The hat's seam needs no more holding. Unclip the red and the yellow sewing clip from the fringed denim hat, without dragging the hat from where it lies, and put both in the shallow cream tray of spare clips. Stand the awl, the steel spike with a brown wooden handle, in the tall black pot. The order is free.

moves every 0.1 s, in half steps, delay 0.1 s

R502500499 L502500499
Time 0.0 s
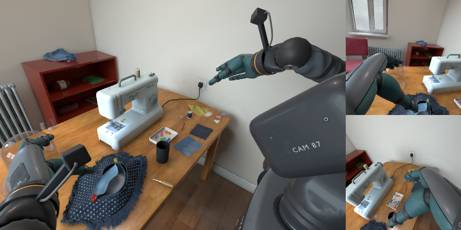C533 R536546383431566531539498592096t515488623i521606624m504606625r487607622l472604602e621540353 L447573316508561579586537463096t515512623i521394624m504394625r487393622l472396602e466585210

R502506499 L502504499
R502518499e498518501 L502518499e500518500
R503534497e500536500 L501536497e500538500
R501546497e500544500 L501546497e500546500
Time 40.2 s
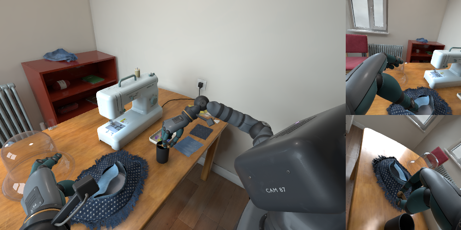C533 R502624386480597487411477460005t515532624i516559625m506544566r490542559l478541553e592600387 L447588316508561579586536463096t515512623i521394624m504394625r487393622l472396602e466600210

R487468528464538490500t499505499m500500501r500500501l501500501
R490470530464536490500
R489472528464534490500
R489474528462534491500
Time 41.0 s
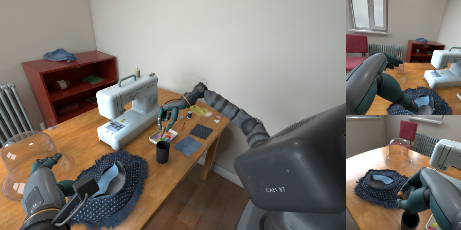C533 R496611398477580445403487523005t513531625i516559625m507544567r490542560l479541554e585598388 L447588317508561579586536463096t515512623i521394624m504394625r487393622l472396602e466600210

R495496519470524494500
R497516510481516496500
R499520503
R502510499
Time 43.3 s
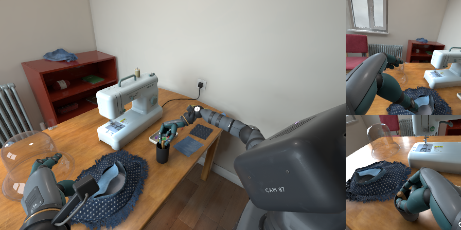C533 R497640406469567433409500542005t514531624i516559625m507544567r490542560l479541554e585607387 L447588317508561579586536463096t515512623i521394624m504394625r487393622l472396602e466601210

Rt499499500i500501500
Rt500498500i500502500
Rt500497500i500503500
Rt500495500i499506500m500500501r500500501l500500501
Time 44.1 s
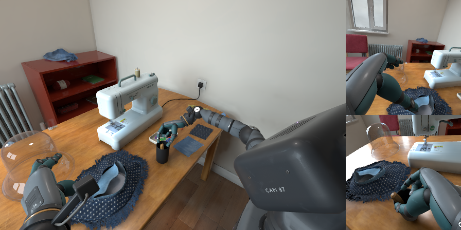C533 R497640406469568433409500542022t514521625i515572625m507543571r490541563l478539557e585607387 L447588317508561579586536463096t515512623i521394624m504394625r487393622l472396602e466601210

Rm500500502r500500502l501500502
Rr500500502
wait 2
R505486507
R511470517
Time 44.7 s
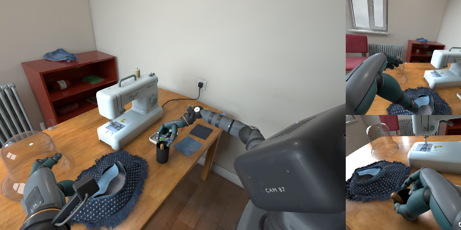C533 R497639407469568433409500542023t515520625i515573625m507543574r490540566l479539559e585607387 L447588317508561579586536463096t515512623i521394624m504394625r487393622l472396602e466601210

R517458521
R523454521
R538444522
R555438520
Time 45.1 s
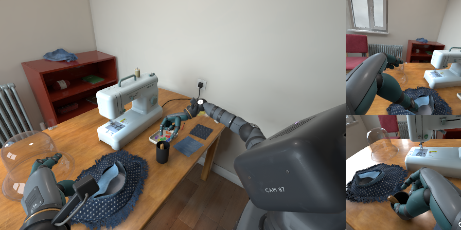C533 R501630411469568433409500542023t515520625i515573625m507543574r490540566l479539559e585605388 L447588317508561579586536463096t515512623i521394624m504394625r487393622l472396602e466601210

R565436518
R563440512
R549454509
R532470505
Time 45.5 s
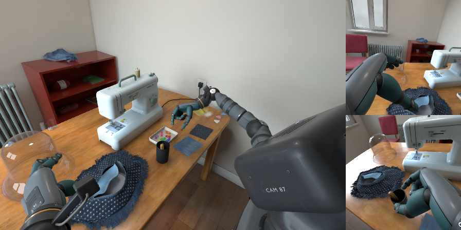C533 R514617415469568433409500542023t515520625i515573625m507543574r490540566l479539559e590600387 L447588317508561579586537463096t515512623i521394624m504394625r487393622l472396602e466601210

R515486501
hold
hold
hold
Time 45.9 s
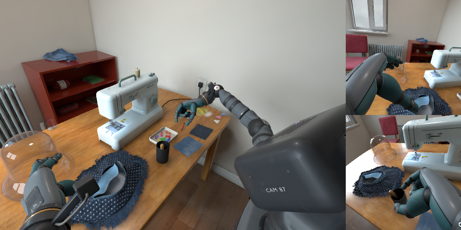C533 R517615416469568433409500542023t515520625i515573625m507543574r490540566l479539559e592598387 L447588317508561579586536463096t515512623i521394624m504394625r487393622l472396602e466601210

hold
hold
hold
hold
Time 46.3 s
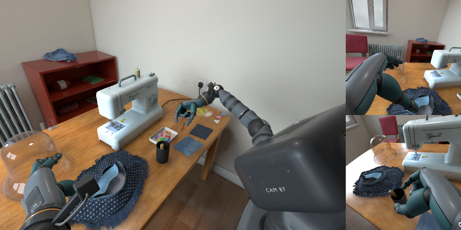C533 R517615416469568433409500542023t515520625i515573625m507543574r490540566l479539559e591599387 L447588317508561579586536463096t515512623i521394624m504394625r487393622l472396602e466601210

R501498497
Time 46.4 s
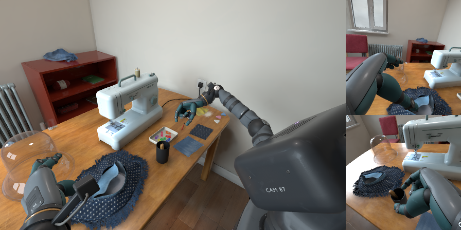C533 R517615416469568433409500542023t515520625i515573625m507543574r490540566l479539559e591599387 L447588317508561579586536463096t515512623i521394624m504394625r487393622l472396602e466601210

done
